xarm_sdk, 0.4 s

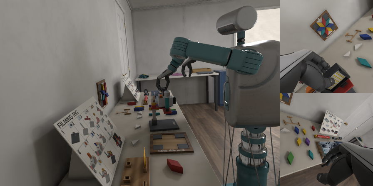R 408 -278 286, 0 0 -100, 82 -57 0, 31, tips 15 24 124, 24 69 126, 7 70 125. L 531 -13 228, 3 0 -100, -93 -36 -2, 14, tips 16 -30 124, 23 -59 126, 6 -59 125. Base. Camera 193 1166 454, 39 -90 -19, -92 -38 -8
right.set_servo_cartesian([407.9, -277.9, 285.6, 179.9, -0.3, 55.4])
right.set_gripper_position(274)
right.move_thumb(15.1, 23.8, 124.1)
right.move_index(23.8, 69.3, 125.7)
right.move_middle(6.6, 70.1, 125.4)
left.set_servo_cartesian([531.1, -13.0, 227.6, -178.6, -0.6, -68.6])
left.set_gripper_position(126)
left.move_thumb(15.5, -29.9, 123.9)
left.move_index(23.2, -59.1, 125.7)
left.move_middle(6.3, -59.1, 125.2)
base.move(0.0, 0.0, 0.0)

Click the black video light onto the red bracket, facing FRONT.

right.set_servo_cartesian([407.8, -278.1, 285.7, 179.9, -0.3, 55.3])
right.set_gripper_position(277)
right.move_thumb(14.4, 23.8, 124.1)
right.move_index(23.8, 69.3, 125.6)
right.move_middle(6.6, 70.2, 125.4)
left.set_servo_cartesian([532.4, -11.8, 223.1, -178.4, -0.5, -68.9])
left.set_gripper_position(0)
left.move_thumb(17.4, -53.0, 115.4)
left.move_index(21.7, -46.3, 121.2)
left.move_middle(5.2, -48.5, 119.8)
base.move(0.2, 0.0, 0.0)
